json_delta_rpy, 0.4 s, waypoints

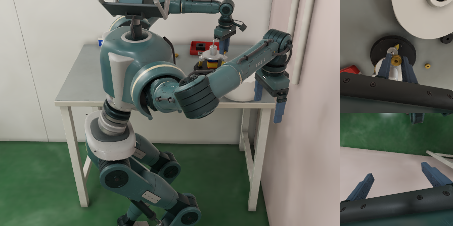R 331 -374 316, 0 0 -100, 0 100 0, 110. L 507 337 144, -1 1 -100, -86 -50 0, 24. Base. Camera -213 -1224 977, 23 79 -57, 96 -29 -2

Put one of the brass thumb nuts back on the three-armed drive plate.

{"right": {"position": {"x": -0.2, "y": 0.1, "z": 0.0}}, "left": {"position": {"x": 7.8, "y": 4.4, "z": -2.8}, "rotation": {"roll": -0.1, "pitch": -0.5, "yaw": 1.5}, "grip": 0.13}}
